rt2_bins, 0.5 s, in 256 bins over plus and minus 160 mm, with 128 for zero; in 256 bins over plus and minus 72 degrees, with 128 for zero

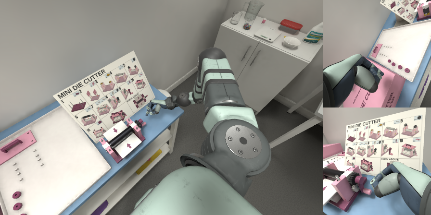R 433 -280 88, 4 83 -55, 100 -3 2, 0, tips 22 38 71, 14 40 105, 5 36 66, -9 34 56. L 387 413 249, -1 -1 -100, -94 35 0, 0, tips 18 -36 68, 15 -37 104, 5 -36 63, -9 -34 56. Base. Head -45 56. Camera 104 -50 740, 39 -39 -83, -71 -71 0

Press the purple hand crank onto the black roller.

0 127 130 127 132 144 115 255 128 127 127 128 128 128 128 128 127 128 128 128 132 91 113 117 136 144 255 128 128 128 128 128 128 128 128 128 128 128 128 128 128 128 128 128
